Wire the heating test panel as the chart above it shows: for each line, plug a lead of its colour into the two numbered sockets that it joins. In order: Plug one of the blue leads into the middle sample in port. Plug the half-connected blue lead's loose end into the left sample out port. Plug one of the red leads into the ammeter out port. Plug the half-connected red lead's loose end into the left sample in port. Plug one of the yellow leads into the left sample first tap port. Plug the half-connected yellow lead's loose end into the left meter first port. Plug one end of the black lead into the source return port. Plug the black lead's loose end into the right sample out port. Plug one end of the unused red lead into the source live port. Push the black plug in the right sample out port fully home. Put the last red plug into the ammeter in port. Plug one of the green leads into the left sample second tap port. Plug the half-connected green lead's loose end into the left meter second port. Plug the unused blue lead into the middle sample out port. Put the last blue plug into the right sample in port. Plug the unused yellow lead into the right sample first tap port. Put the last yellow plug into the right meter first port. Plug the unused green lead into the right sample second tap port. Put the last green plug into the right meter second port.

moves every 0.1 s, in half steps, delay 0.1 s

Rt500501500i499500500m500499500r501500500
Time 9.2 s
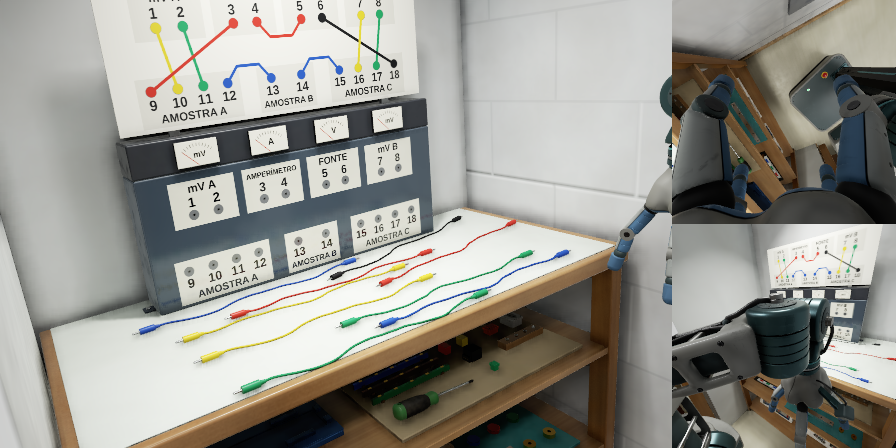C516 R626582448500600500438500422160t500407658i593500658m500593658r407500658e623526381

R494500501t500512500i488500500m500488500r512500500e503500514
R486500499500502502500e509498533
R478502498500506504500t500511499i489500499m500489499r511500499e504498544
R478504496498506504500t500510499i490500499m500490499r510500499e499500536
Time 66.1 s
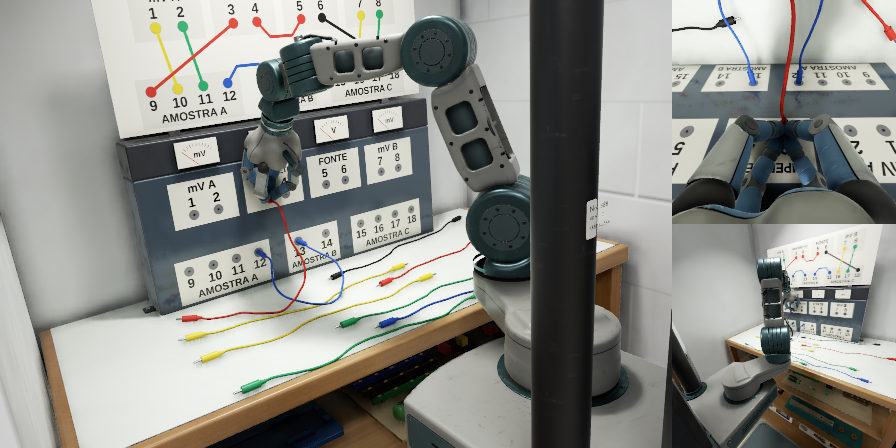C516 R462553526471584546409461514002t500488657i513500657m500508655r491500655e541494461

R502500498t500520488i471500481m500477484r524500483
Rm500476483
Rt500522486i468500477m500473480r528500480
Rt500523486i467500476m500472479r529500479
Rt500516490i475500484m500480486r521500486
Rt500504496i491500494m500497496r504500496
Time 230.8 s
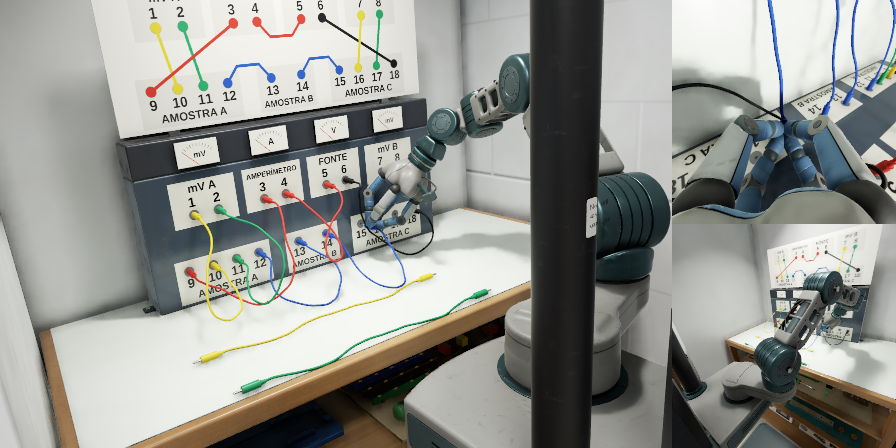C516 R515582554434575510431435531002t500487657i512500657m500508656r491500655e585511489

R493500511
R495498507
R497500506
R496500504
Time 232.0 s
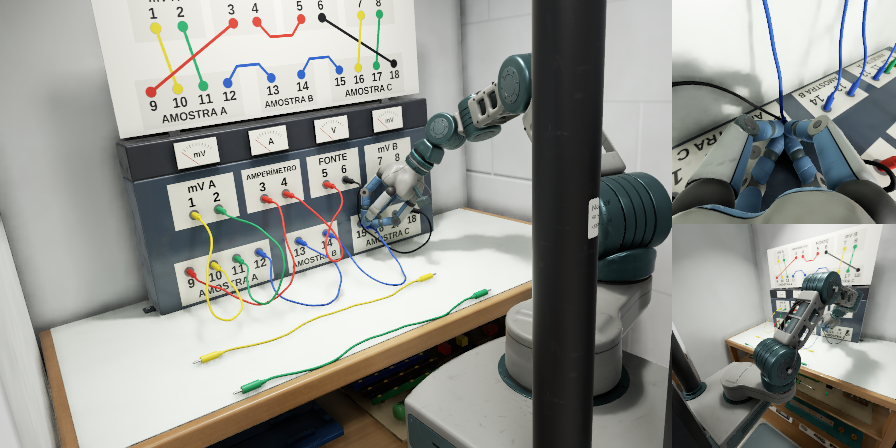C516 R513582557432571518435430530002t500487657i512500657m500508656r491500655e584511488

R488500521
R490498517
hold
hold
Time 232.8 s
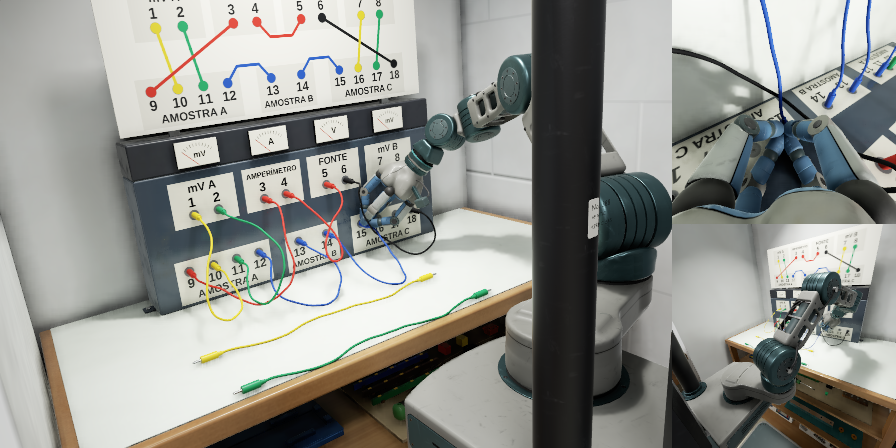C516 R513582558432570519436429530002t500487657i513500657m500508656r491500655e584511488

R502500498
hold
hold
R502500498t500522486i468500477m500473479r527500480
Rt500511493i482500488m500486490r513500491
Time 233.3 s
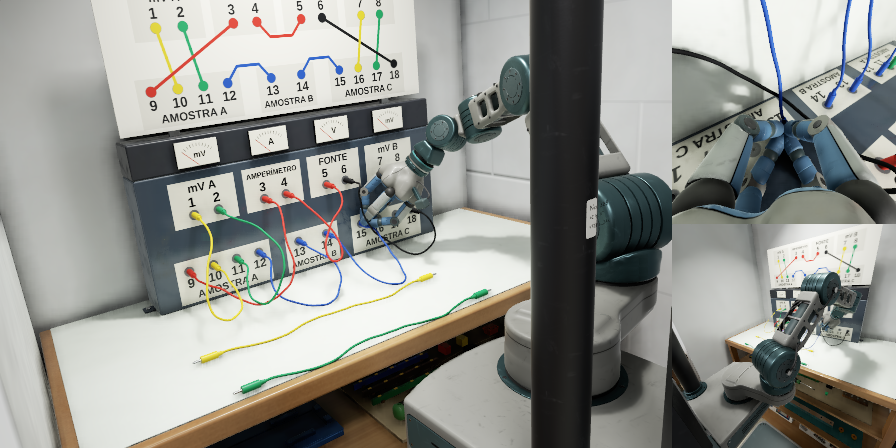C516 R513582558431570521437429530002t500487657i513500657m500508656r491500655e585511487

Rt500499499i500500498m500504500r496500500
Rt500494500i506500500m500510502r490500502
Rt500494501i507500501
Rt500493501i507500501
Rt500497501i506500501m500505501r495500502
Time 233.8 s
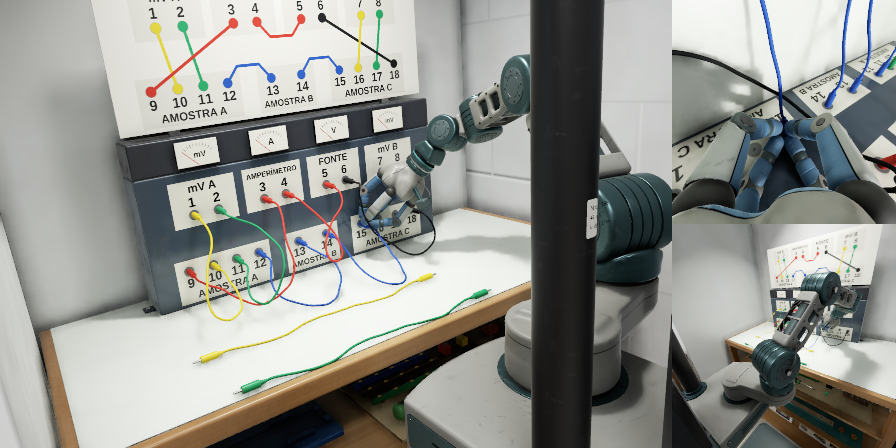C516 R513582557431570521437429530013t500483657i516500657m500515656r485500656e585511487

R496500502t500499500i502500500m500505501r495500502
Rt500501500i499500500r494500502
Rm500505502
Rt500501500m500505502r494500502
Rt500501500m500506503r493500503
hold
R500496502r493500503
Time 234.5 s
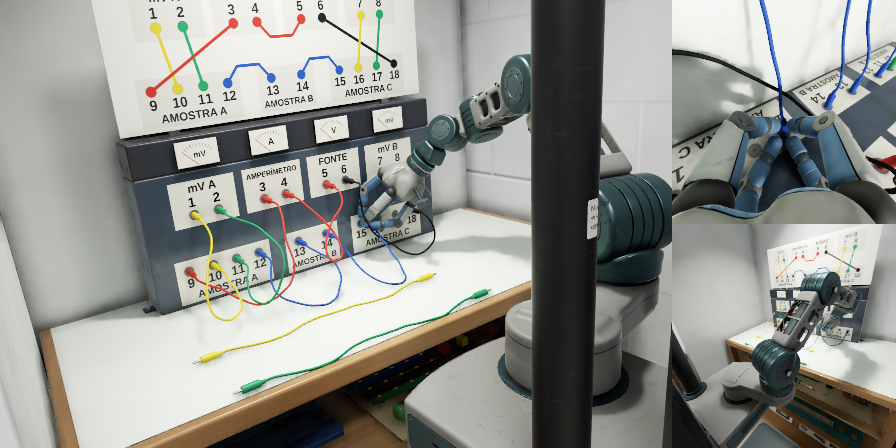C516 R513582557431570520436429530018t500481658i519500657m500517656r483500656e585511487

R502494502m500506503r492500503
R510490497500502500500
R519486490502506498500m500505502
R528484479502512496500m500502500
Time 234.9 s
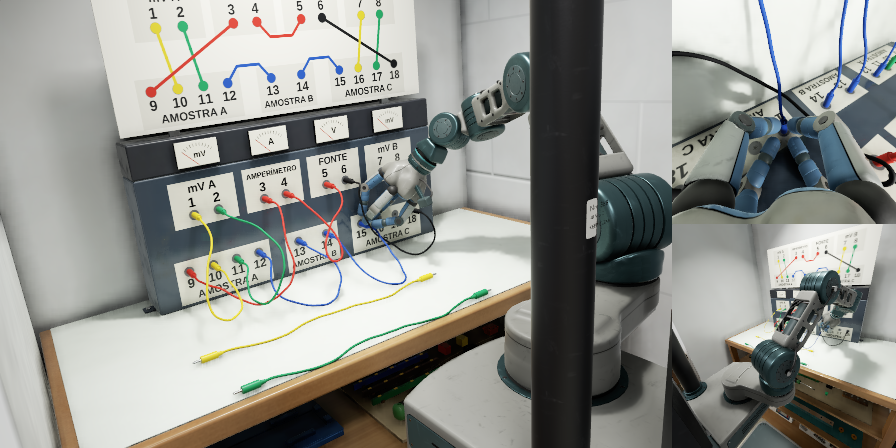C516 R515580557432570521437429530022t500481658i519500657m500522659r478500659e586510486

R535480467503518492500m500498499r503500499
R540482458503524488500m500496498r505500498
R541486450503528486500
R543492446502532484500
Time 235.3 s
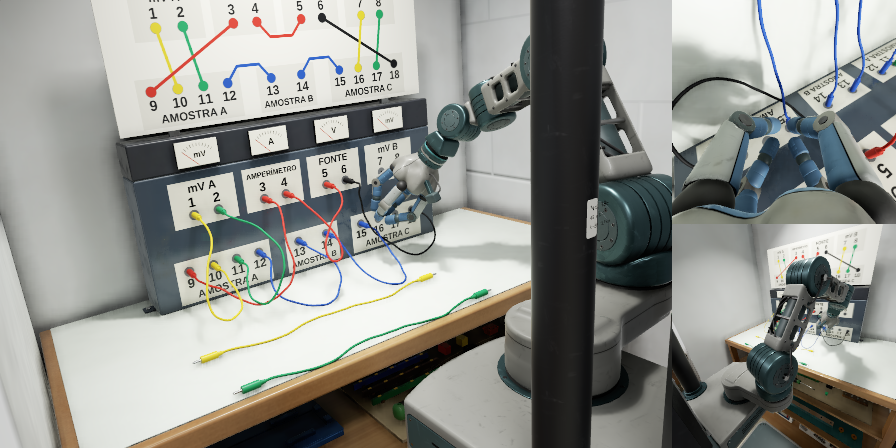C516 R523577550440573532437432538021t500481658i519500657m500521658r479500658e589502473

R541492446502534484500
R535494448500534482500
R528496453498536482500
R520498458499536484500
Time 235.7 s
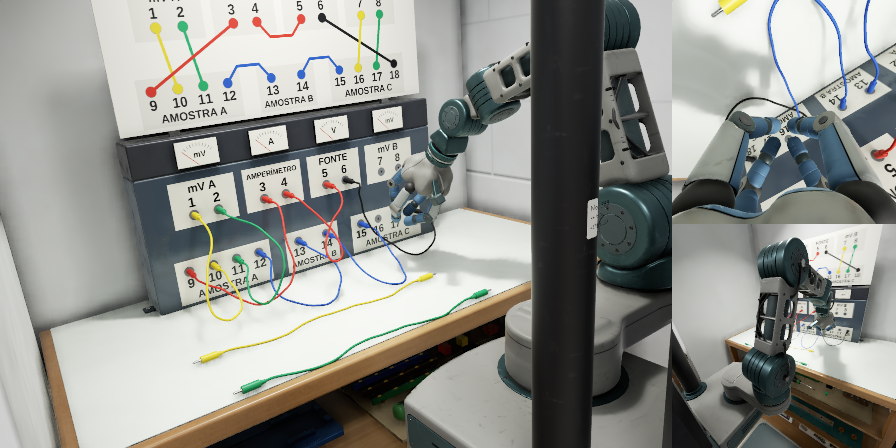C516 R532576539459579546441439552019t500481658i519500657m500519657r480500658e592494454

R513500463499536484500
R507502467497536484500
R503504468497536486500
R501504468497536486500
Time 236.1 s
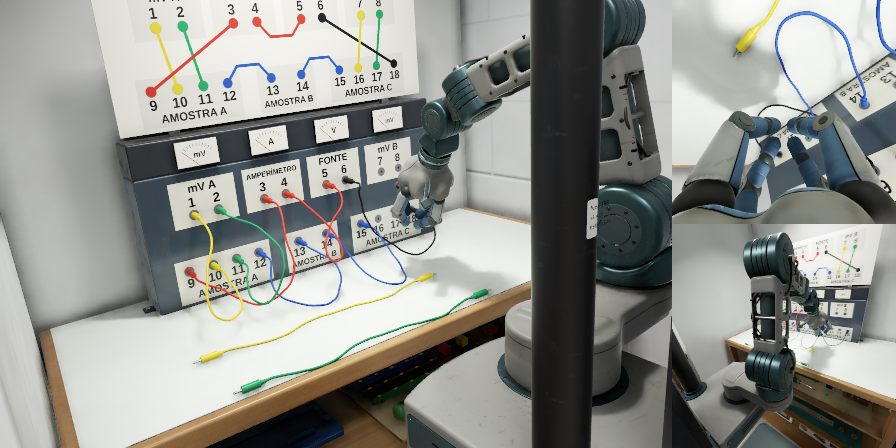C516 R535576531481583553451445568019t500481658i519500657m500519657r480500657e590492447

R499504470495536486500
R499504472493536487500
R501504470493536487500
R501506470493536489500
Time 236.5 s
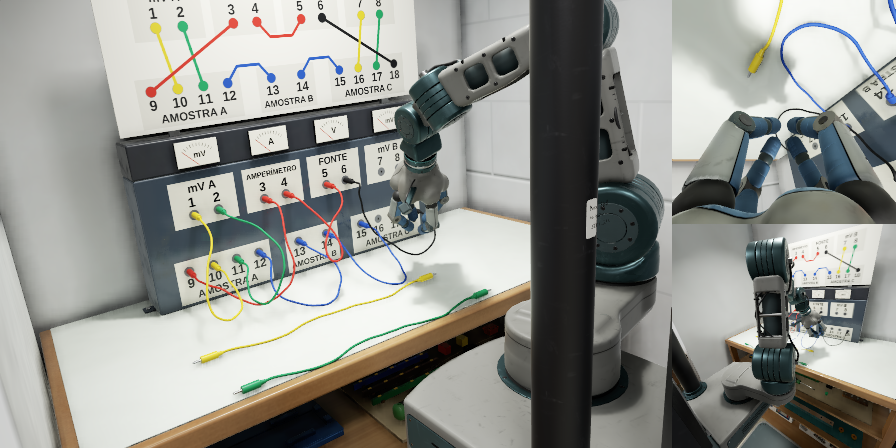C516 R537577524502585552466452580019t500481658i519500657m500519657r480500657e585492448

R499508472493538489500
R495512472491538489500
R494518474491536491500e440520522
R494522476491536491500
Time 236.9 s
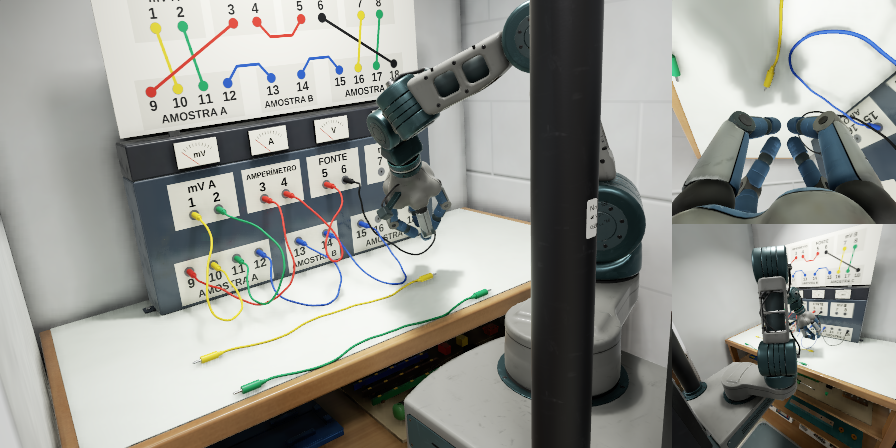C516 R538578518522587544485458590019t500481658i519500657m500519657r480500657e575493452

R496526478489536493500
R492526483491534495500
R493524487491528495500
R495518490494520497500
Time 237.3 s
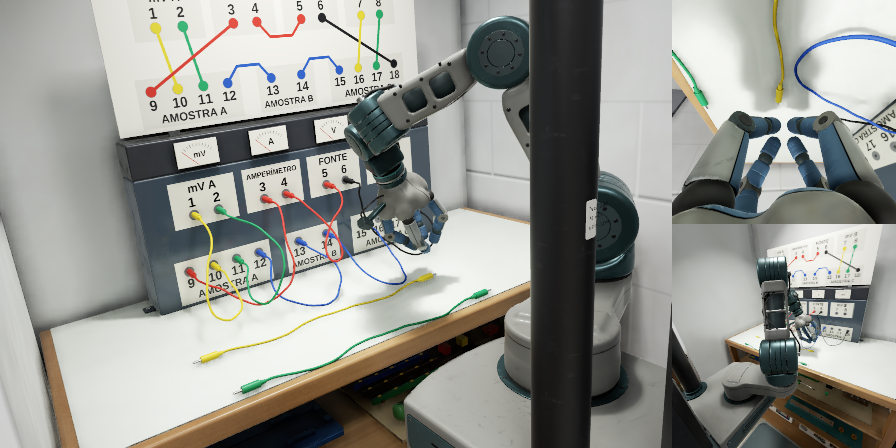C516 R537584514535588531507464593019t500481658i519500657m500519657r480500657e564497456

R499512494496514498500
R500506496498508498500
hold
hold
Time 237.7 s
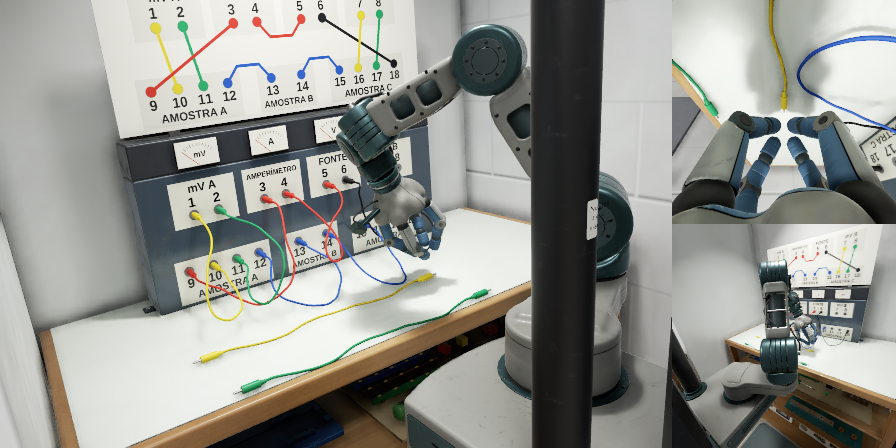C516 R537586512540588525515467593019t500481658i519500657m500519657r480500657e559499459

hold
hold
R500500500
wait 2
R500510500
R500520500
R500534500
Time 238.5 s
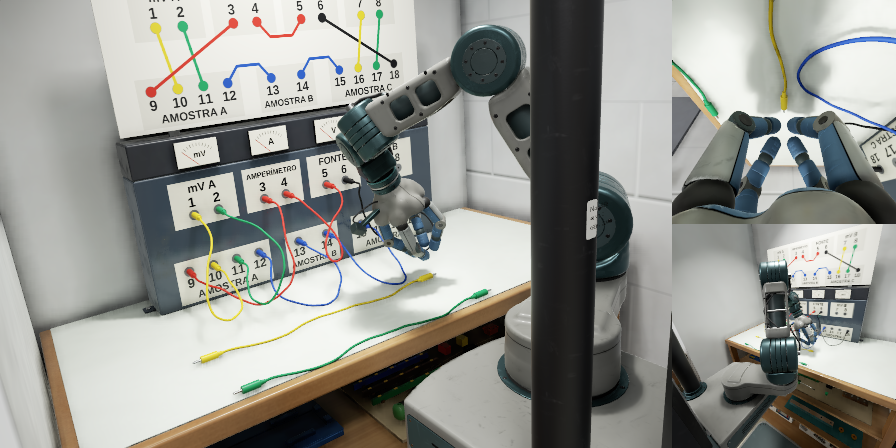C516 R537587512540588525515467593019t500481658i519500657m500519657r480500657e558499459

R500542500500500502500
R500542500
R500532500
R500520500
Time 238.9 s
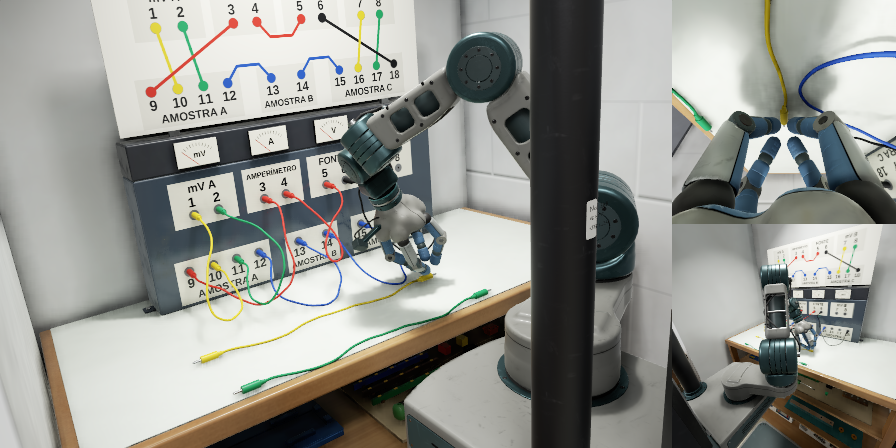C516 R537595512539588525515467593019t500481658i519500657m500519657r480500657e557502460

R500510502t500505500i495500500m500495500r505500500
R500506502
R500506500t500505500i495500500m500495500r505500500
Rt500504500i495500500m500495500r505500500
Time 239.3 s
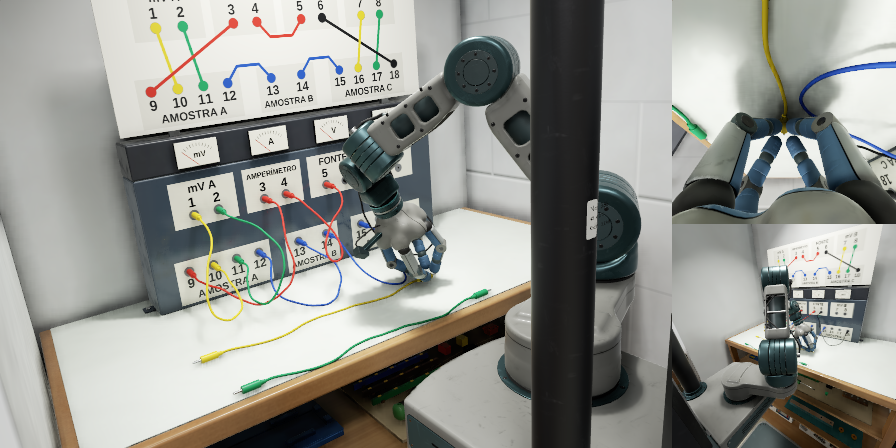C516 R537598512539588525515467593013t500484658i516500658m500516657r483500658e556503461

R502506500t500509495i486500493m500487493r513500493
R502508500t500518489i473500483m500475484r525500484
R502508502t500522486i467500477m500471479r529500479
R502508502t500520488i470500480m500475483r526500483
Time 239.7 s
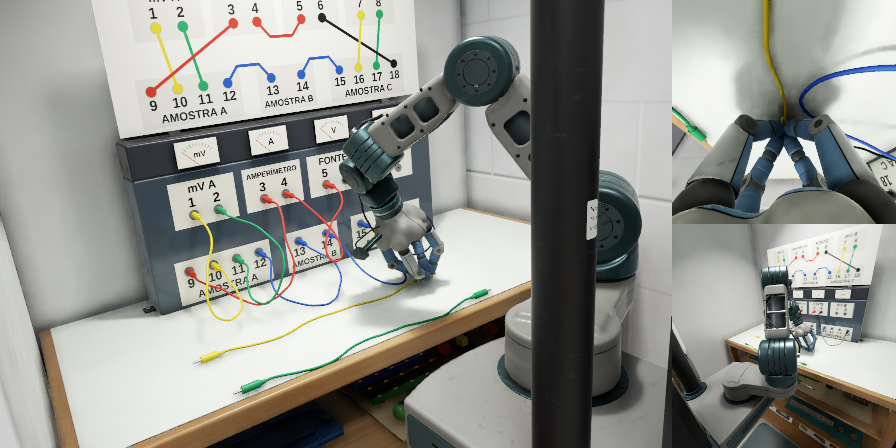C516 R537598512539589525515467593003t500487657i513500657m500509655r490500655e556503461

Rt500522487i468500478m500473481r527500481
R504508502
hold
Rt500521487m500474481
Ri470500479m500475482
Rt500520488i470500480r526500482
R502504502
R502498502
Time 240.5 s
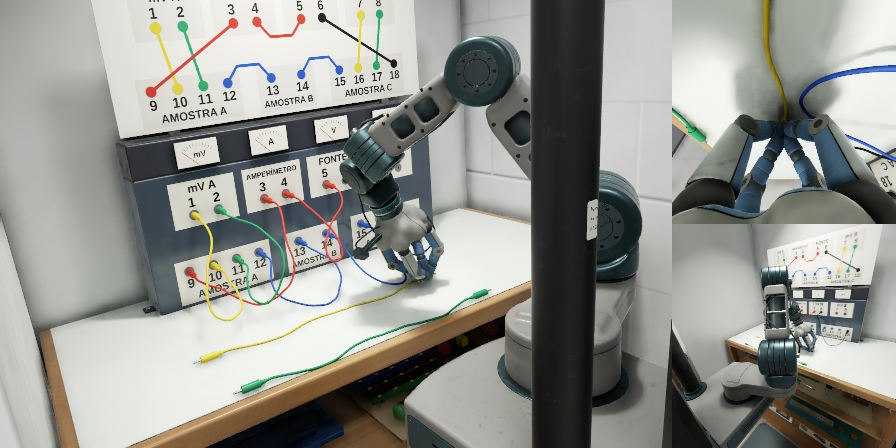C516 R537599512538589525515467593002t500488657i513500657m500508655r491500655e557503461

R504484502
R504470500t500519489i472500482m500477485r524500484
R506462501500496500500t500515492i478500487m500484490r517500489
R511460507500488500500t500512494i483500491m500488493r513500493
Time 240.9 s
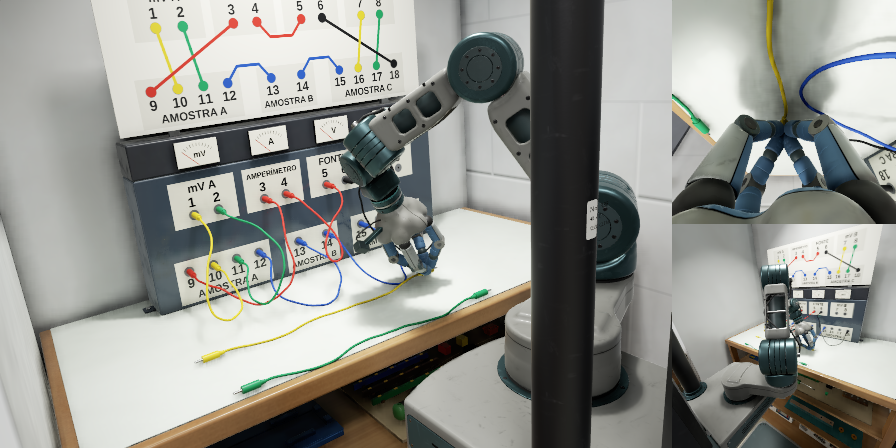C516 R538594512539589525515467593002t500487657i513500657m500509655r491500655e558502460

R519462510500480500500
R527468512500474500500
R534476515500468500500i482500490
R538482521498464498500t500514492i479500487m500484490r517500489
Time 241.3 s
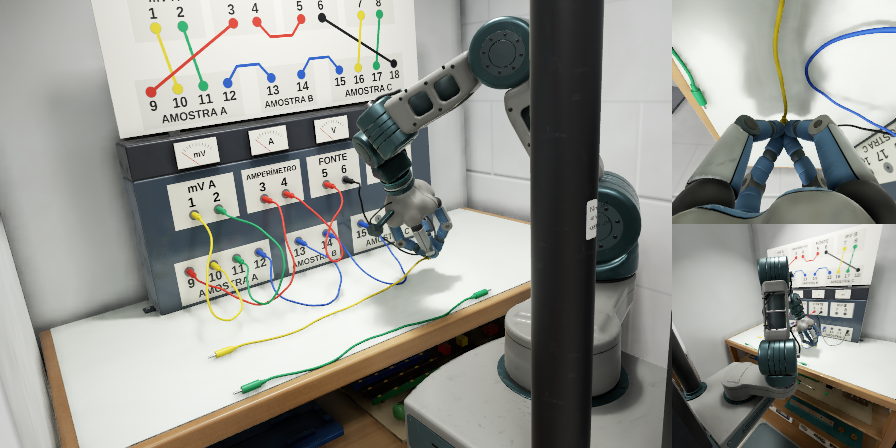C516 R542587515534589531499467594003t500487657i513500658m500509655r490500656e565497457

R540484520498462500500t500517490i475500484m500480487r521500486
R540486520500462500500t500519489i472500482m500477485r524500484
R536486517500462500500t500521487i469500478m500474481r526500481
R528488515500462500500t500523485i466500475m500472478r529500478
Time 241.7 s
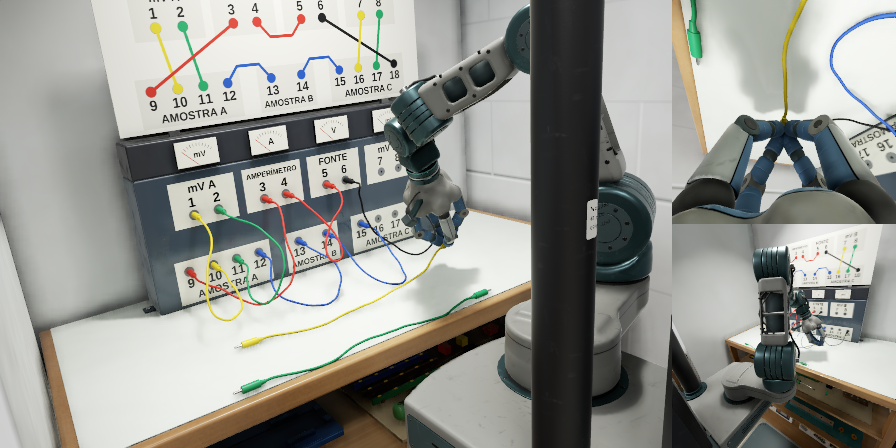C516 R550584519524589539473468591002t500487657i513500657m500509655r491500656e577494453

R514490517500460502500t500524484i465500474m500470477r530500477
R502492520498460502500
R488492527498462500500m500471478
R477494536500462500500
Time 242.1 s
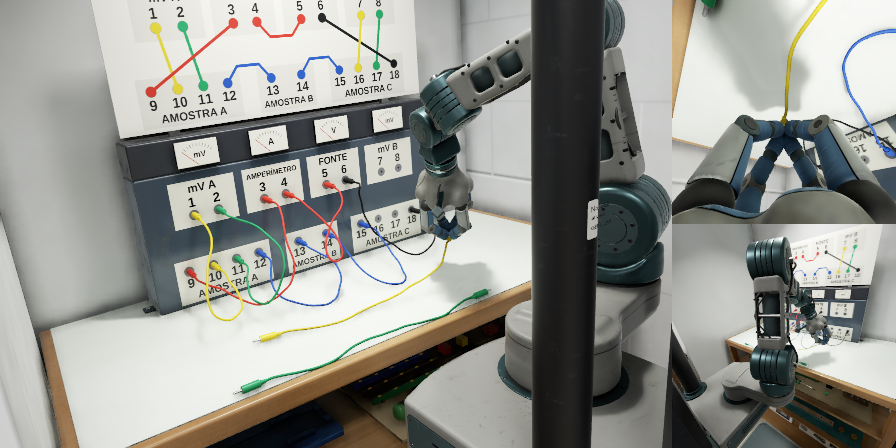C516 R552582524511589543448468579002t500488657i513500657m500508655r491500655e586492449

R472494539500462500500
R468492541500462500500
R468494543500460500500
R468494545500460502500t500522486i467500477m500474481r527500480
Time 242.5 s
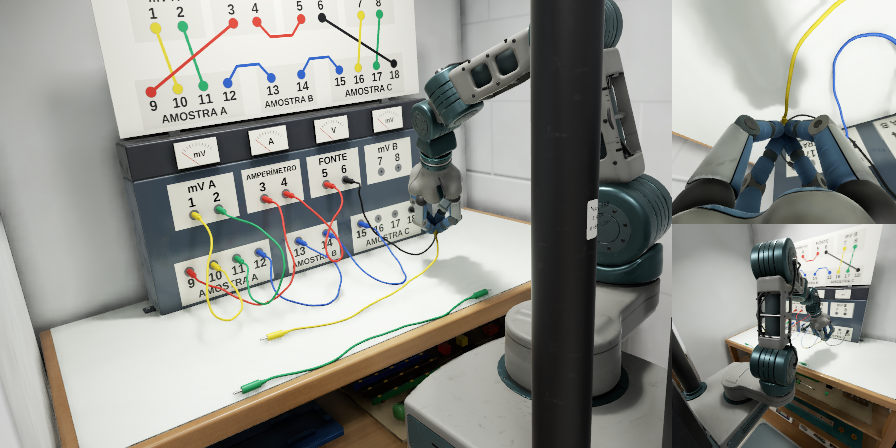C516 R545580532499590544427469561002t500488657i513500657m500508655r491500655e586492451

R470492545498462502500t500523485i466500475m500472479r529500478
R468492543498462500500t500524485i465500474m500471478r530500477
R466496541500462500500
R466498539500464502500t500522486i467500477m500474481r527500480e493516535
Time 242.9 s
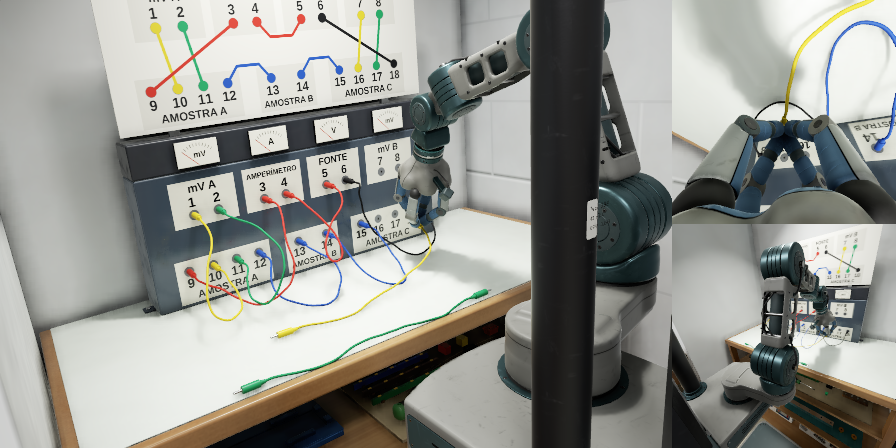C516 R538579541487590541413470538002t500488657i513500657m500508655r491500655e584494458

R466500539500470502500t500523485i466500475m500472479r529500478e490522539
R468504539500476500500t500521487i469500478m500475482r526500481
R467508535502484500500t500520488i470500480m500477484r524500483
R473510529502492502500t500514492i478500487m500484490r517500490
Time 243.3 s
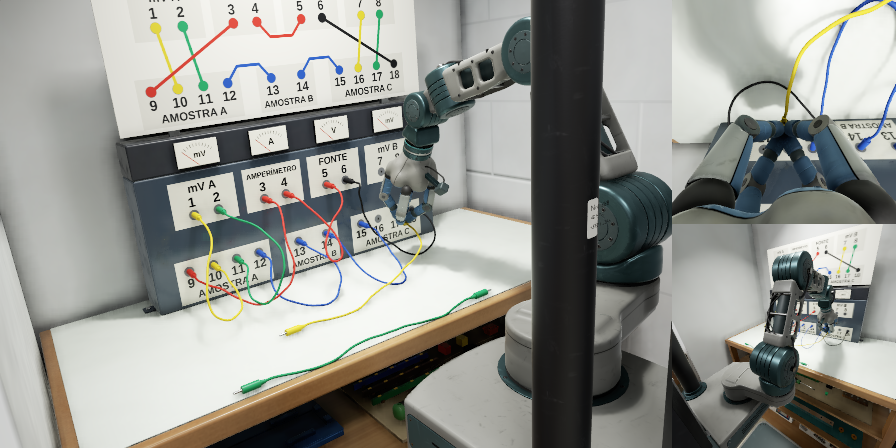C516 R530579550479590537407470519002t500488657i513500657m500508655r491500655e581498466

R482508522500496502500t500512494i482500490m500488493r513500492
R490506517
R495504509
hold
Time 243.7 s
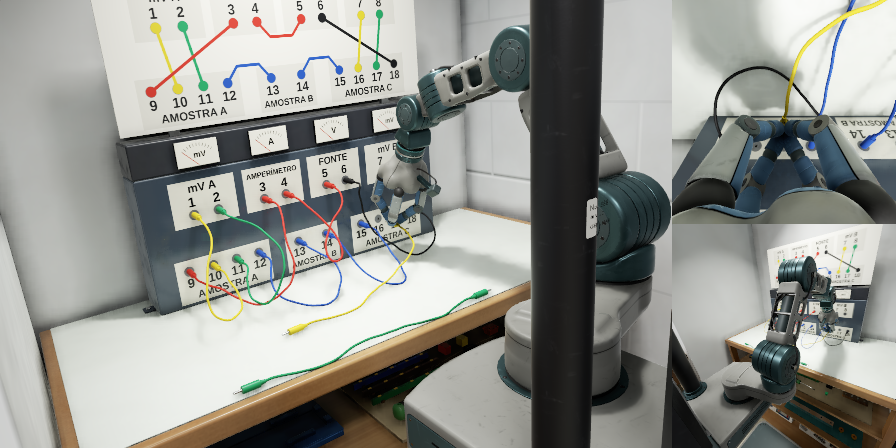C516 R526581554477590536406469517003t500487657i513500658m500509655r490500656e577500471

hold
hold
hold
R497500506
R493500513
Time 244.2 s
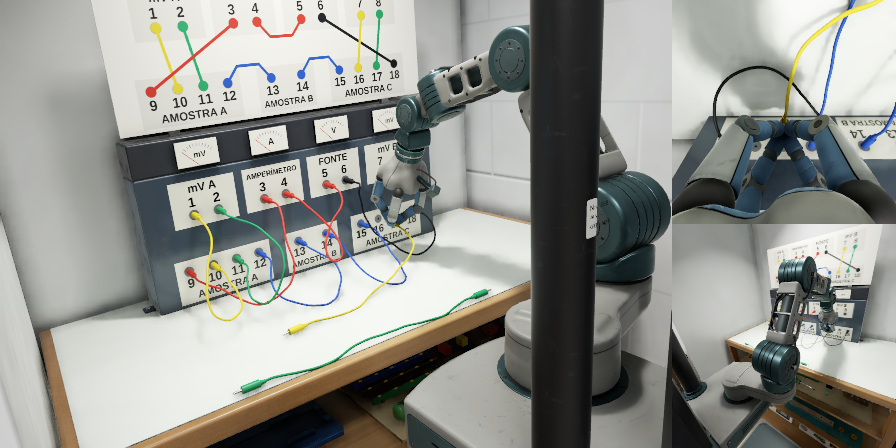C516 R526581554477590537406469517003t500487657i513500658m500509655r490500656e577500471

R490500521
R486498525502500500500
R486498523
R488498521
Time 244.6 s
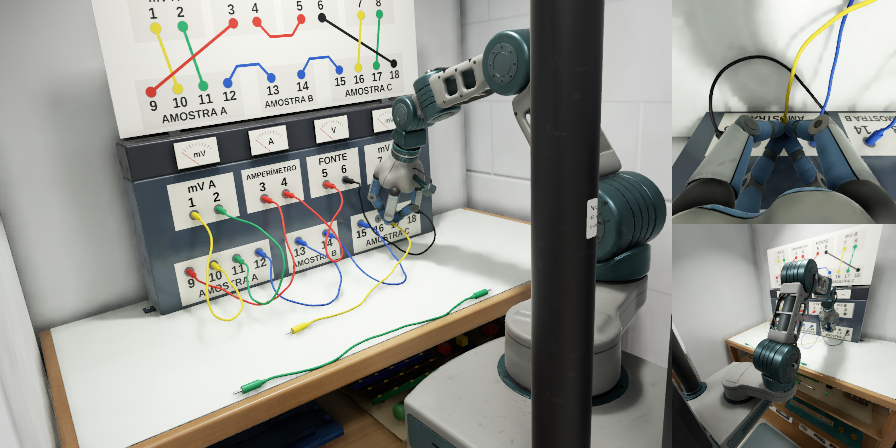C516 R524581558477590537406469517003t500487657i513500658m500509655r490500656e575502475

R491500515
R493500513
R495500507
R495498507t500513493i480500489m500486492r515500491
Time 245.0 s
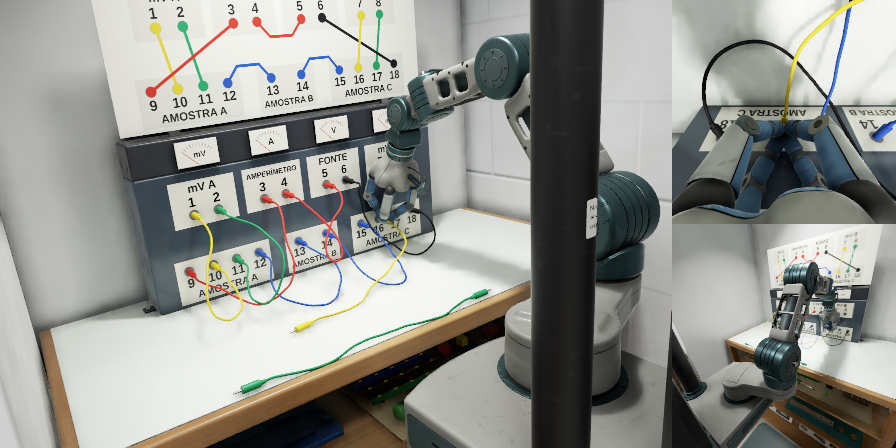C516 R522581561477590537406469517002t500488657i513500658m500509655r490500656e573503478

Rt500515491i477500486m500482489r519500488
Rt500518490i473500483m500479486r522500486
R498500504t500520488i470500480m500476483r525500483
Rt500522486i467500477m500473480r528500480
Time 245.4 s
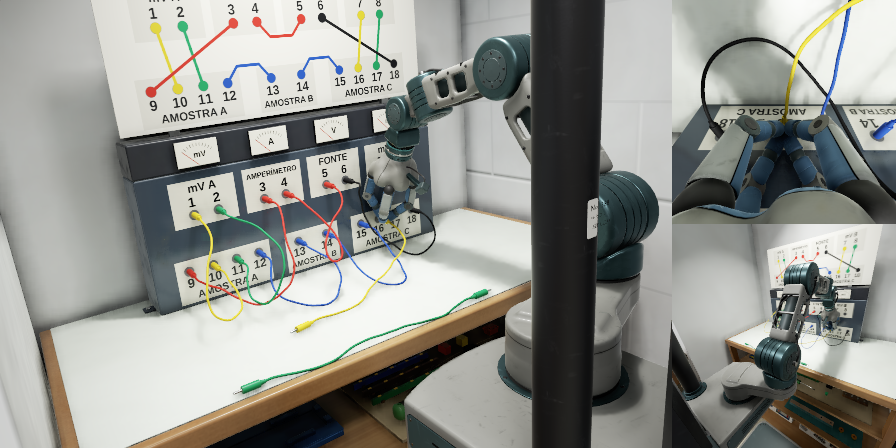C516 R522581562477590537406469517002t500488657i513500658m500509655r491500656e572503478

R496500504502500502500t500524484i464500473m500470477r531500476
R495500507507500505500
R495498509513500507500
R495498509515500509500r530500477
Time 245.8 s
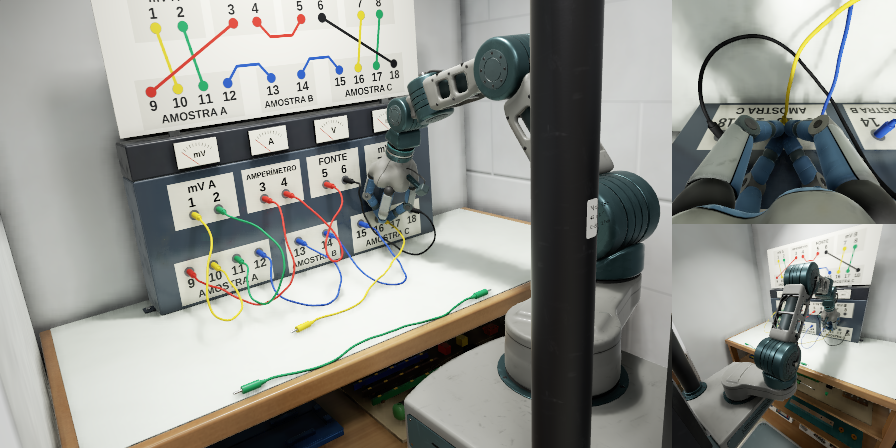C516 R522581562476589539407467516001t500488657i513500658m500508655r491500655e573503478

R491498511515500509500
R489496515511500507500
R486496519
R486498521
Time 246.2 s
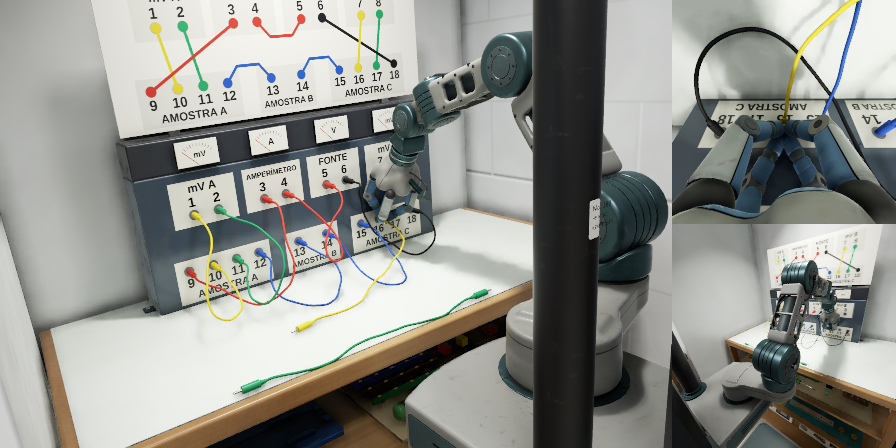C516 R522581563472585545408463514001t500488657i513500658m500508655r491500655e575502475

R488500519
R488498519
R490498517
R493498511
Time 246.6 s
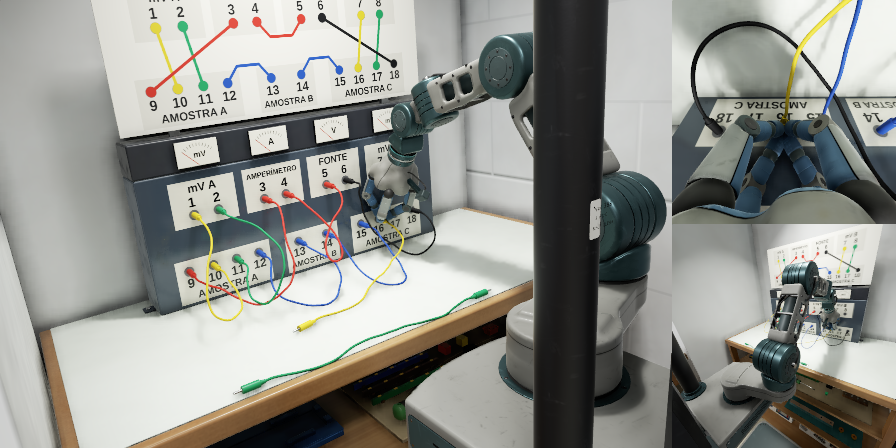C516 R521581564472585545408463514001t500488657i513500658m500508655r491500655e574503476

R496498504
R498498500
R500498498
R502500498
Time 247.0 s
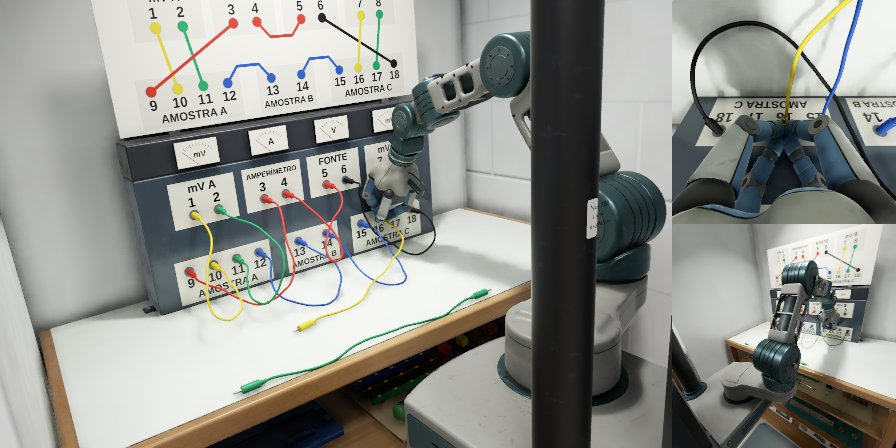C516 R521581563472584546409462513001t500488657i513500658m500508655r491500655e575502475

hold
Rt500522487i467500477m500474481r528500480
Rt500517491i475500484m500481488r520500487
Rt500512494i482500490m500488493r513500492
hold
R502500500t500510494i484500491m500490494r511500493
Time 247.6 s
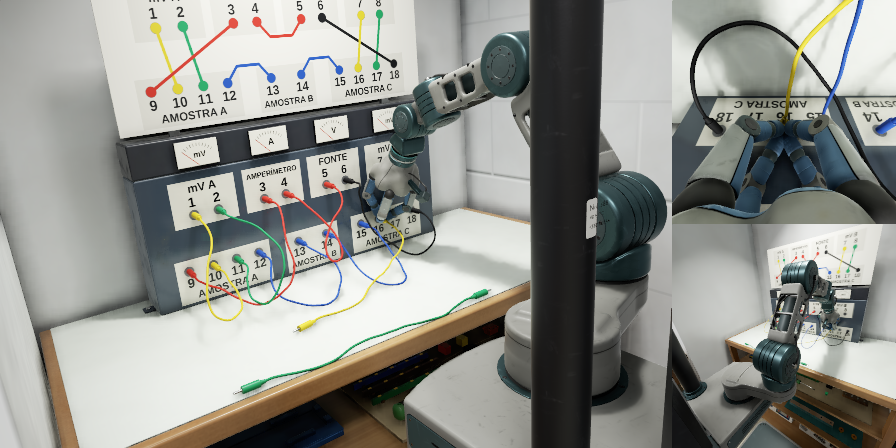C516 R521581563471584546409461513002t500488657i514500658m500509655r490500656e575502475

Rt500504497i492500495m500498498r504500497
Rt500496500i502500499m500507501r495500501
Rt500494500i505500500m500510502r491500502
Rt500493501i506500500r492500502
Rt500494501i506500501m500507502r493500502
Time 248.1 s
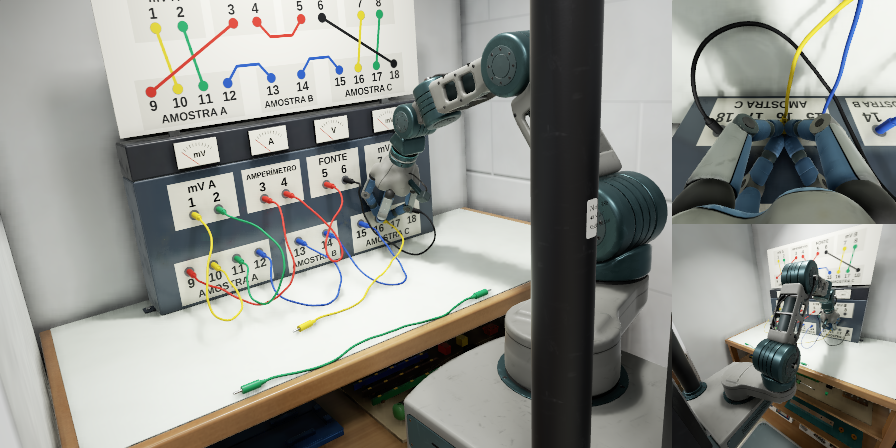C516 R521581563471584546409461513009t500485657i515500657m500513656r487500656e575502475

R498500502t500498500i505500501m500507502r493500502
Rt500501500i504500501r493500502
R494500503m500507503r493500502
Rt500501500i501500500m500507503r493500502
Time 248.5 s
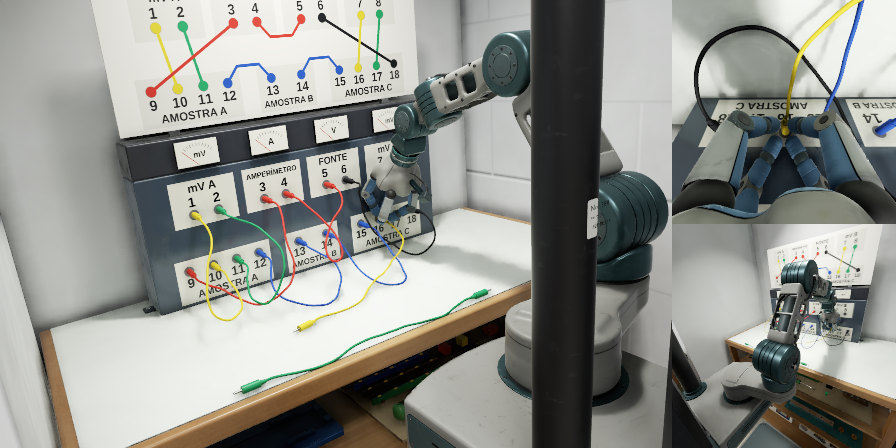C516 R522581563471584546409462514017t500480658i521500658m500516656r483500656e575502475

Ri498500500m500507503r493500503
R494498505m500508503r493500503
Rr493500503
R496496504m500508503r492500503
R498492500
R500480496502498500500m500508504
R505468487500494500500m500507503r493500503
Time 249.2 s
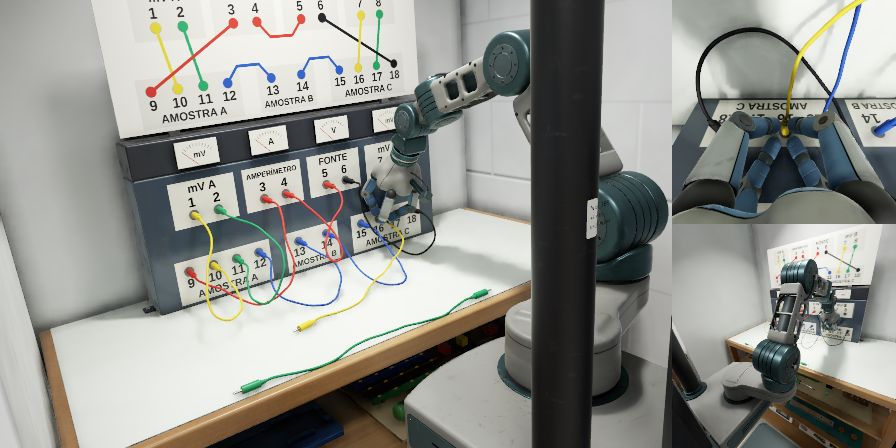C516 R522580562472584546409462513020t500481658i519500658m500520657r480500657e576502474

R512454479500488500500
R519444468500482500500m500499500r501500500
R527430461498476500500m500495498r505500498
R530422457498468500500r506500498
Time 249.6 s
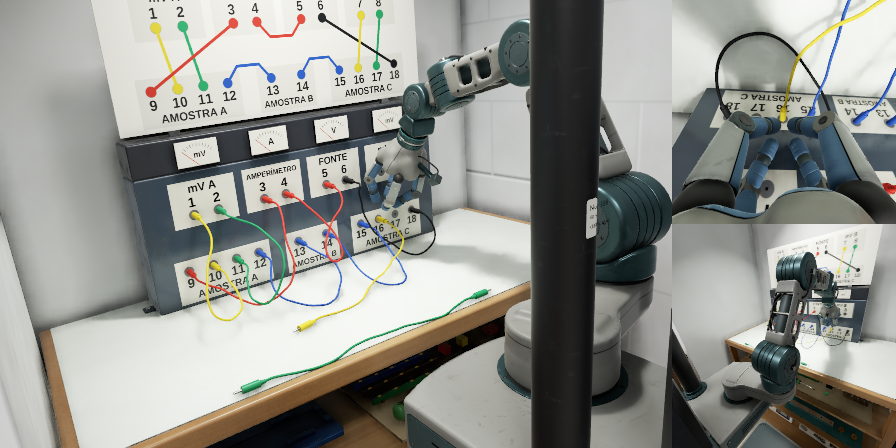C516 R525570557467584543408462504024t500481658i519500658m500524660r476500659e580498469

R528422453498464498500m500496498
R519430446498462498500
R503444442498462498500
R488460437498462498500
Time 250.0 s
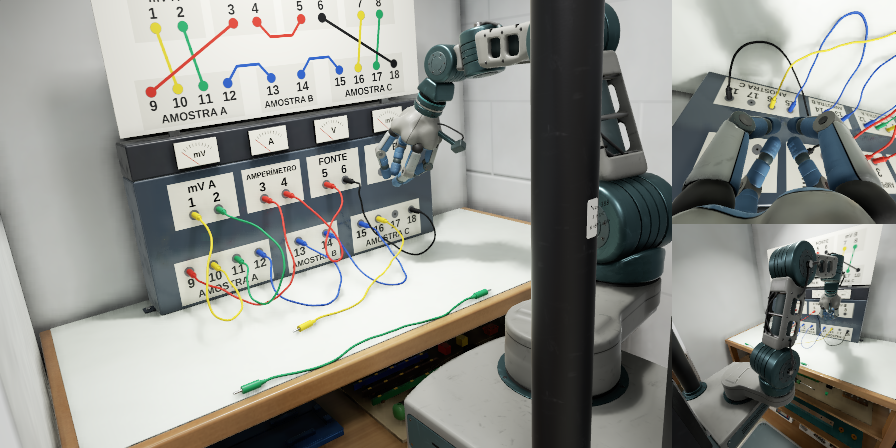C516 R530554546458585533409463481020t500481658i519500658m500520658r481500658e589495462

R470478433498462500500
R453496426498460500500
R442508421498460498500e494504497
R436512420498462498500
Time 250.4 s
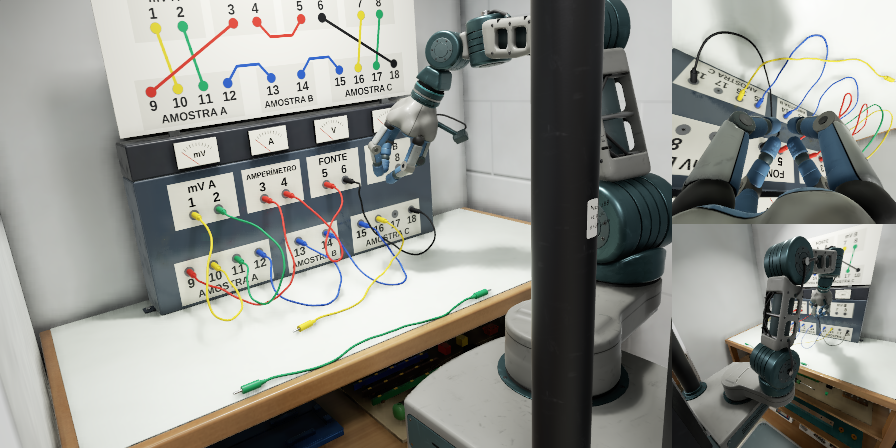C516 R523551530452585520418464456019t500481658i519500658m500519658r481500658e590493458

R436514420498462498500
R436516420498462498500
R436516422498462498500
R438514419500462500500
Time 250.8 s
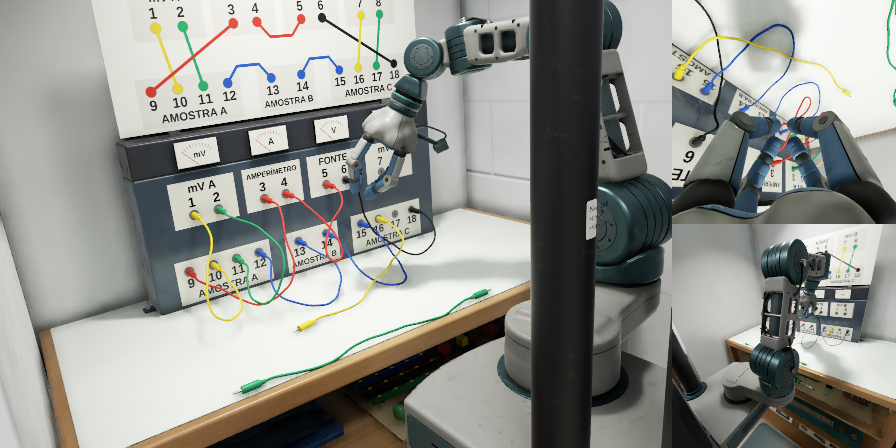C516 R509554513450586505432465436019t500481658i519500658m500519658r481500658e587494457

R438514419500462498500
R438514419500464498500
R436514422500464498500
R436514422500462498500
